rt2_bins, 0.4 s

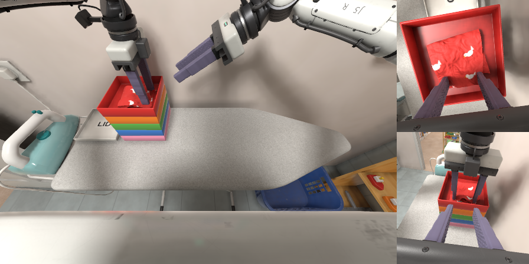R 498 51 1134, 0 82 -58, 100 0 0, 44. L 504 171 1052, 0 0 -100, 100 -2 0, 62. Base. Head 0 55. Camera 142 0 1341, 57 0 -82, 0 -100 0

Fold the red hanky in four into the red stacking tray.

0 128 128 128 128 128 128 167 128 128 128 128 128 128 117 128 128 128 128 128
